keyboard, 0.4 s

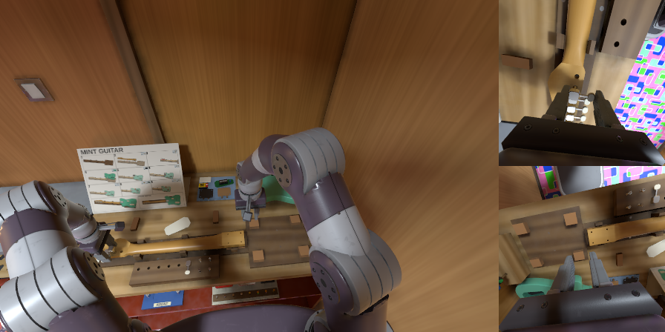R 3 639 412, 0 100 1, -99 0 -10, 30. L -503 754 336, 0 100 0, 10 0 -99, 46. Base. Camera 840, 0 70 72, 100 0 0

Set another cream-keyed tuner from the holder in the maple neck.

L> f23 x10
